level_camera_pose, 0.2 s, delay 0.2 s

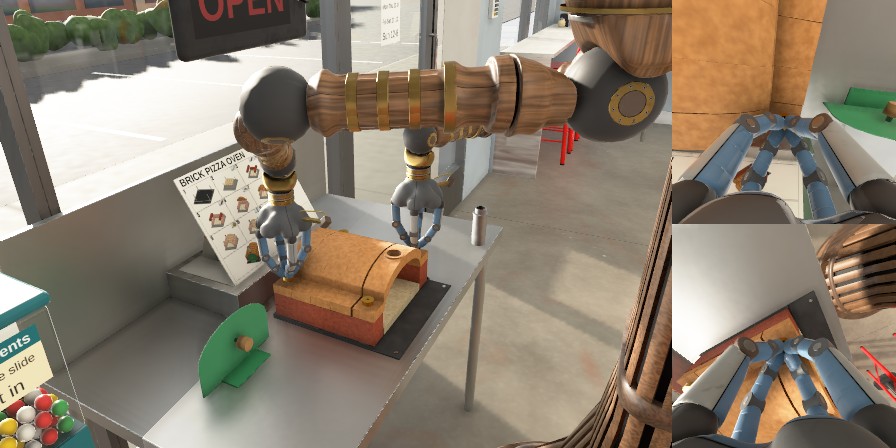R 187 652 1239, -1 100 0, -25 0 -97, 6, tips 0 -13 179, 12 0 179, 1 13 179, -13 0 179. L -143 652 1113, -1 100 1, 38 1 -92, 5, tips 0 13 179, 12 0 179, 0 -12 179, -13 1 179. Base. Camera 787, -2 43 90, 100 4 0
R547663560499600500475500403006t500500500i500500500m500500500r500500500 L464663528499600501538501408005t500500500i500500500m500500500r500500500 B500500500

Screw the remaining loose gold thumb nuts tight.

R547666560500600500414500449000t500503499i500501500m498498499 L465665528500600501462500407005t500499500i499500500m502500499r502496499
